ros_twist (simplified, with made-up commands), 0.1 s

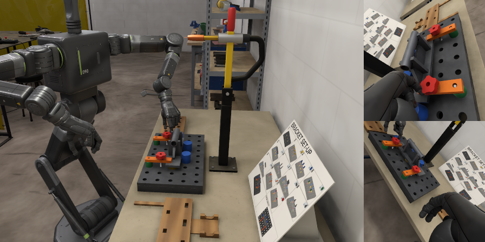R 377 -380 172, 0 0 -100, 64 77 0, 42, tips 15 18 124, 24 75 125, 6 75 125, -10 40 66, -22 39 59. L 407 119 57, 0 1 -100, -81 59 1, 38, tips 15 -11 124, 14 -85 125, 6 -44 74, -10 -40 66, -21 -39 60. Base. Camera 1112 -1037 670, -44 81 -39, 88 48 0

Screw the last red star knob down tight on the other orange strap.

right_twist: {linear: {x: 0.006, y: -0.003, z: -0.003}, angular: {x: 0.00, y: 0.00, z: 0.00}}
right_gripper: {position: 0.042}
right_thumb: {thumb_x: 0.000, thumb_y: 0.000, thumb_z: 0.000}
right_index: {index_x: 0.000, index_y: 0.000, index_z: 0.000}
right_middle: {middle_x: 0.000, middle_y: 0.000, middle_z: 0.000}
right_ring: {ring_x: 0.000, ring_y: 0.000, ring_z: 0.000}
right_little: {little_x: 0.000, little_y: 0.000, little_z: 0.000}
left_twist: {linear: {x: 0.019, y: -0.062, z: 0.001}, angular: {x: 0.00, y: 0.00, z: 0.00}}
left_gripper: {position: 0.041}
left_thumb: {thumb_x: 0.000, thumb_y: 0.000, thumb_z: 0.000}
left_index: {index_x: 0.000, index_y: 0.000, index_z: 0.000}
left_middle: {middle_x: 0.000, middle_y: 0.000, middle_z: 0.000}
left_ring: {ring_x: 0.000, ring_y: 0.000, ring_z: 0.000}
left_little: {little_x: 0.000, little_y: 0.000, little_z: 0.000}
cmd_vel: {linear: {x: 0.000, y: 0.000}, angular: {z: 0.00}}
